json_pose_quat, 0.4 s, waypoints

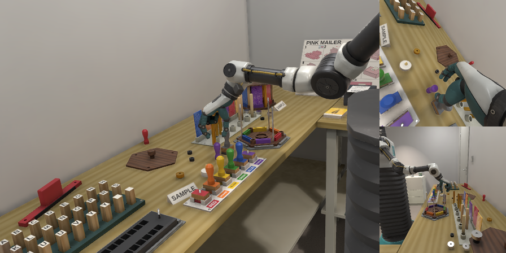R 568 -432 95, -1 1 -100, 96 28 0, 39, tips 15 20 124, 24 74 126, 6 74 126, -10 40 66, -21 39 60. Base. Camera 146 743 546, 38 -87 -32, -92 -37 -10
{"arm": {"position": [0.568, -0.432, 0.095], "rotation": [0.004, -0.599, -0.801, -0.001], "gripper": 0.039, "thumb": [0.015, 0.020, 0.124], "index": [0.024, 0.074, 0.126], "middle": [0.006, 0.074, 0.126], "ring": [-0.010, 0.040, 0.066], "little": [-0.021, 0.039, 0.060]}, "base": [0.000, 0.000, 0.000]}

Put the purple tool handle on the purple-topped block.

{"arm": {"position": [0.567, -0.433, 0.051], "rotation": [0.003, -0.594, -0.805, 0.001], "gripper": 0.040}}
